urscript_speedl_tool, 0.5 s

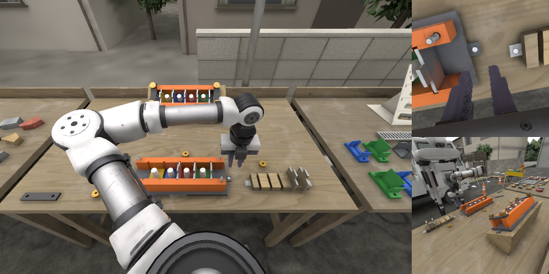R 101 459 330, -1 100 0, 100 1 0, 22. Base. Head 0 45. Camera 571, 0 71 71, 100 0 0

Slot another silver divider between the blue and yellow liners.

speedl(in_tool([-0.004, 0.224, -0.002, 0.00, 0.00, 0.00]), a=5)
rq_move(205)
set_base([0.000, 0.000, 0.000])
set_head([0.00, 0.00])
